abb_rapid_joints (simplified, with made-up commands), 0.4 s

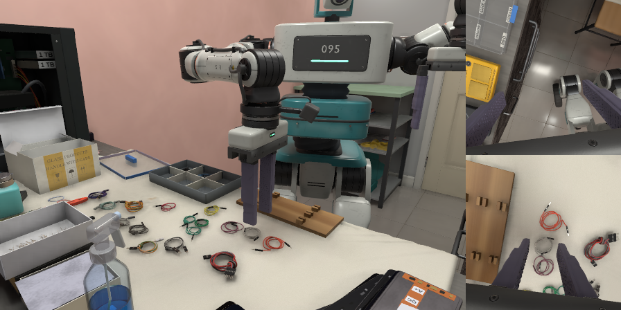R joints 86 18 -86 62 85 -90 -25, 580 -123 52, 0 0 -100, 93 -36 0, 45. L joints -20 123 35 132 120 -78 54, 315 265 182, 0 0 -100, 0 -100 0, 128. Torso joints 268. Camera 1098 -43 331, -92 -23 -31, -24 97 0
T_ROB_R: MoveAbsJ [85.8,18.0,-86.5,62.1,85.5,-89.8,-25.0], v10, fine, tool0;
T_ROB_R: g_MoveTo 45.4;
T_ROB_L: MoveAbsJ [-20.3,123.3,35.1,131.6,120.5,-77.5,54.2], v10, fine, tool0;
T_ROB_L: g_MoveTo 128.0;
Set_torso [268.3];

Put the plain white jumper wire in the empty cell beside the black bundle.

T_ROB_R: MoveAbsJ [82.9,19.9,-86.9,63.4,83.8,-87.4,-21.0], v80, fine, tool0;
T_ROB_R: g_MoveTo 42.4;
